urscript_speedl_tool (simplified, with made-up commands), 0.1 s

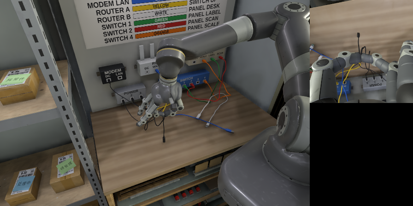R 16 504 601, -9 99 13, -98 -7 -16, 0, tips 0 -11 158, 30 103 173, 0 7 159, -30 94 176. Base. Camera 711, -2 59 81, 100 4 0

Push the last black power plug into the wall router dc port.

speedl(in_tool([0.000, 0.000, 0.000, 0.00, 0.00, 0.00]), a=5)
rq_move(255)
set_thumb([0.000, 0.000, 0.000])
set_index([0.000, 0.000, 0.000])
set_middle([0.000, 0.000, 0.000])
set_ring([0.000, 0.000, 0.000])
set_base([0.000, 0.000, 0.00])
